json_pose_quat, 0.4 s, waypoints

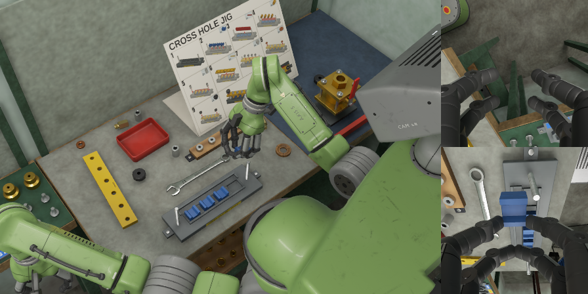R 509 -63 137, 2 34 -94, -100 2 -2, 20, tips 18 -18 146, 18 19 146, -18 5 141, -18 -5 141. L 476 487 134, 0 0 -100, 40 92 0, 35, tips 18 26 147, 18 -25 146, -18 -26 146, -18 25 146. Base. Camera -101 474 1210, 48 -38 -79, -62 -79 1
{"right": {"position": [0.509, -0.063, 0.137], "rotation": [0.128, -0.690, 0.703, 0.114], "gripper": 0.020, "thumb": [0.018, -0.018, 0.146], "index": [0.018, 0.019, 0.146], "middle": [-0.018, 0.005, 0.141], "ring": [-0.018, -0.005, 0.141]}, "left": {"position": [0.476, 0.487, 0.134], "rotation": [0.001, -0.202, -0.979, 0.001], "gripper": 0.035, "thumb": [0.018, 0.026, 0.147], "index": [0.018, -0.025, 0.146], "middle": [-0.018, -0.026, 0.146], "ring": [-0.018, 0.025, 0.146]}, "base": [0.000, 0.000, 0.000]}

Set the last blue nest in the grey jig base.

{"right": {"position": [0.482, -0.017, 0.137], "rotation": [0.127, -0.681, 0.711, 0.120], "gripper": 0.006, "thumb": [0.018, 0.007, 0.134], "index": [0.018, -0.016, 0.129], "middle": [-0.018, -0.015, 0.130], "ring": [-0.018, 0.015, 0.130]}, "left": {"position": [0.477, 0.487, 0.134], "gripper": 0.034, "index": [0.018, -0.026, 0.146], "middle": [-0.018, -0.025, 0.146]}}
